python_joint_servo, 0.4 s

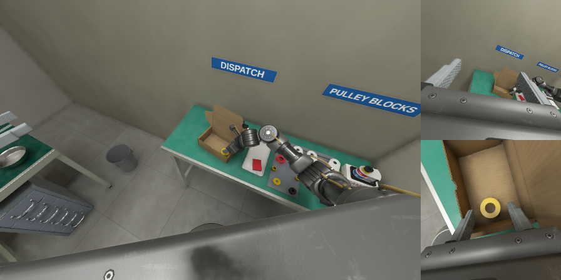R joints 28 26 -34 88 -58 -45 -125, 563 -184 78, 40 29 -87, 64 -77 3, 64. L joints -16 54 53 128 -53 18 -92, 439 421 517, 77 -63 -7, -62 -77 16, 110. Torso joints 896. Base. Head -9 54. Camera 123 -11 782, 58 -9 -81, -15 -99 0
right.servo_j([0.480, 0.462, -0.598, 1.536, -1.006, -0.791, -2.186])
right.gripper.move(0.064)
left.servo_j([-0.271, 0.945, 0.920, 2.234, -0.929, 0.312, -1.607])
left.gripper.move(0.110)
torso.move(0.896)
base.move(0.000, 0.000, 0.000)
head.move(-0.155, 0.942)

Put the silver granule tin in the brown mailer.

right.servo_j([0.277, 0.612, -0.458, 1.951, -0.981, -0.997, -1.906])
left.servo_j([-0.272, 0.944, 0.919, 2.233, -0.929, 0.312, -1.608])
